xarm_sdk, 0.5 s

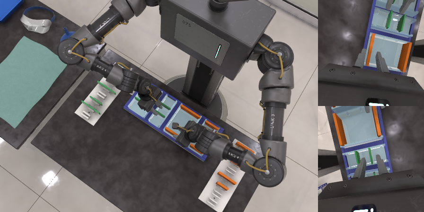R 337 -47 84, 0 43 -90, 100 0 1, 30. L 376 95 82, 0 -44 -90, -100 0 0, 30. Base. Camera 712 204 1454, -27 -18 -95, -57 82 1
right.set_servo_cartesian([336.8, -47.1, 83.7, 179.7, -25.7, 90.1])
right.set_gripper_position(231)
left.set_servo_cartesian([375.7, 95.3, 81.7, -179.8, -26.0, -89.9])
left.set_gripper_position(229)
base.move(0.0, 0.0, 0.0)

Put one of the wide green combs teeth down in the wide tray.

right.set_servo_cartesian([350.2, -165.3, 89.3, 179.8, -25.6, 90.1])
left.set_servo_cartesian([354.7, 216.9, 87.4, -180.1, -25.9, -89.8])
